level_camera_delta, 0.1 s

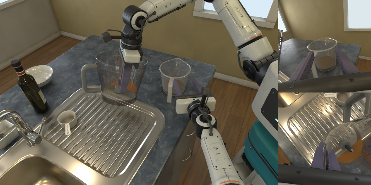R -92 499 565, -25 96 -14, -21 9 97, 8. L 149 540 622, -7 17 98, 100 2 6, 64. Camera 689, -4 68 73, 100 6 0

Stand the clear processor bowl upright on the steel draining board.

R499505492509483500492 L502498501500500500500
